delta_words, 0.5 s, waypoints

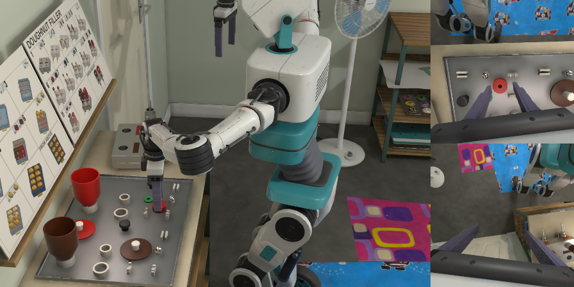R 44 830 2086, 0 100 0, -37 0 -93, 128. L -173 1086 1438, 0 100 -1, 3 -1 -100, 60. Base. Camera 1128, 0 52 85, 100 -1 0

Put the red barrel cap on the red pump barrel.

R right 0 L right 2 down 24 away 6 tipaway 0 B500500500
